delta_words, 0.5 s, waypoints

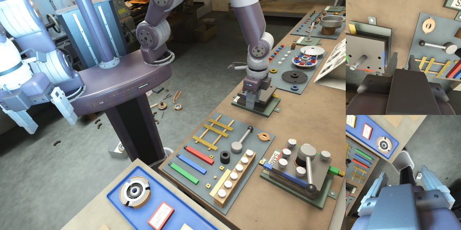R -350 284 339, 0 100 0, -99 0 -12, 94. L 225 509 582, 0 100 1, -67 1 -75, 32. Base. Camera 613, -11 67 74, 99 16 0

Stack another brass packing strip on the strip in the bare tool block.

R near 1 tipaway 0 L left 87 down 47 near 54 tipaway 0 B500500500
